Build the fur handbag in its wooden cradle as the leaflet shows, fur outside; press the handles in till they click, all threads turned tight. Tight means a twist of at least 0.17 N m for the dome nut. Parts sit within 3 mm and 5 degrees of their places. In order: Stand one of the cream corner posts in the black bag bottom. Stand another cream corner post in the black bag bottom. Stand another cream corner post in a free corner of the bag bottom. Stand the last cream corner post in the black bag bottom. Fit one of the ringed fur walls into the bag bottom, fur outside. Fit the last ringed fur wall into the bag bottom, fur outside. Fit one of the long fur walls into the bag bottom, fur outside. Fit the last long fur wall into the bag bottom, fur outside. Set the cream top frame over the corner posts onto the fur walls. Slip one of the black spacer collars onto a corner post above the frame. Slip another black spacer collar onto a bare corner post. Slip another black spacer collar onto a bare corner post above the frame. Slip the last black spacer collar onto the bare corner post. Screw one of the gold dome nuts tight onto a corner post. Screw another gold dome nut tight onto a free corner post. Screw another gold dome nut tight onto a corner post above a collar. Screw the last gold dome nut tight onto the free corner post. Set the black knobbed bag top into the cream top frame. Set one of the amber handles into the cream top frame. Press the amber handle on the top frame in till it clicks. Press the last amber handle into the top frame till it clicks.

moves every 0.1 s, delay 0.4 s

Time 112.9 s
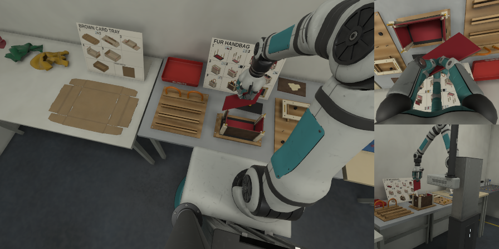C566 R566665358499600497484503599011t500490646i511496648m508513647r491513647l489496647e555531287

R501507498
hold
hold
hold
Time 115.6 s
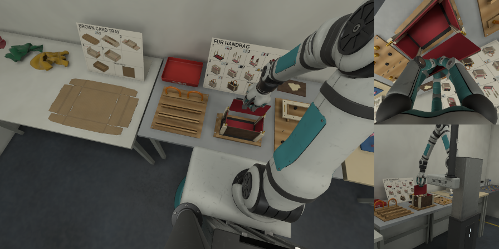C566 R576680354503600509522491597012t500490645i511497648m508514647r491513647l489496647e559534292

R501524499t500502499
R500525499
R500525499
R501525498
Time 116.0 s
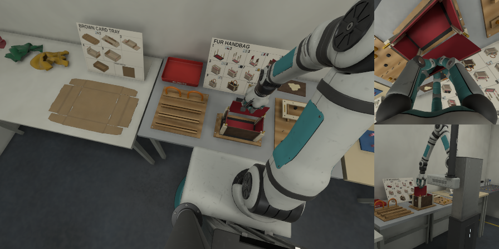C566 R576685354504599509522490597012t500490645i511497648m508514647r491513647l489496647e560535295

R501524498
R501522499
R500516499
R500510499
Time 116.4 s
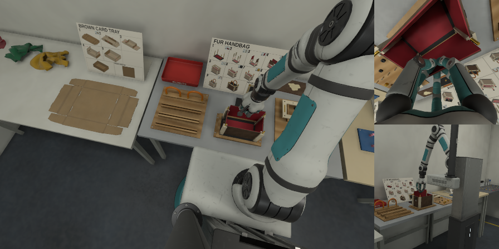C566 R576697354504599509522490597012t500490645i511497648m508514647r491513647l489496647e562542304

R500504498
Rt500501499m498495497l502505498
Rt500496500i502504498m500498498r500498498l497504499
R501499499t500488500i511501499m504503499r497503499l489501500
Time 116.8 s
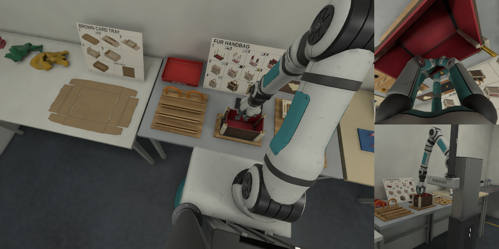C566 R576706354504599509522490597012t500490645i511497648m508514647r491513647l489496647e564548312

Rt500484501i517499500m506505500r495506500l484499501
Ri516498500m506505500r495506500l485498501
Rt500494501i511497501m505504501r495504501l490497501
Rt500499501i503498500m502502501r498502500l497498500
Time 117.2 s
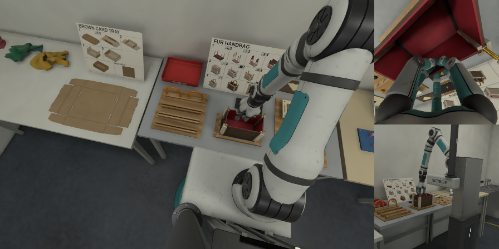C566 R576706354504599510522490597014t500488645i511496647m509514646r491514647l488496647e564549313

R501500498i499499500r499500500l501499499
R500500497t500501500i497499500m499500500l502500499
Rt500501500l502500500
Rt500501500i498499500l502500500
